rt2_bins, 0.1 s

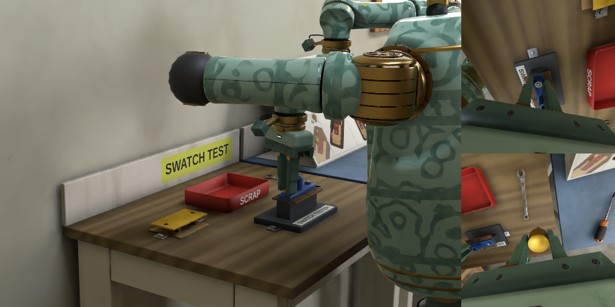R 406 -287 1061, 1 1 -100, 0 -100 -1, 37. L 351 19 941, 0 0 -100, 88 -47 0, 21. Base. Camera -387 1345 1387, 54 -81 -24, -83 -56 1

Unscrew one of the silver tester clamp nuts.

0 128 128 128 128 128 128 181 128 128 128 129 127 85 207 128 128 128
